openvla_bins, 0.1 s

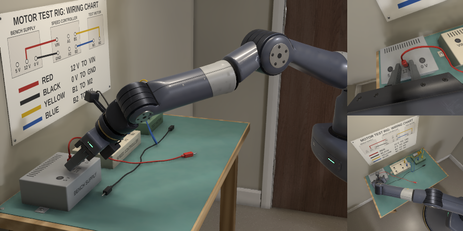R -225 106 1066, -67 59 45, 33 -31 89, 24. Base. Camera 524, -1 -95 -32

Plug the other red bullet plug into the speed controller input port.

133 124 125 128 128 128 71 128 128 128
